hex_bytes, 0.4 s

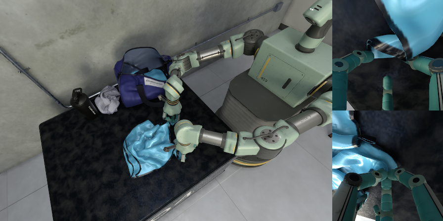R -35 763 435, -8 99 -11, 96 11 28, 0, tips 0 -9 145, 6 4 146, -8 2 148. L 25 809 270, 0 100 0, -75 0 66, 52, tips 0 34 147, 30 -17 147, -29 -17 147. Camera 834, -7 83 55, 100 9 0

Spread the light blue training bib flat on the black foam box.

800800800800800800B4F80080080080080080080080080085682D864800800800A1E800800800800800800800800800
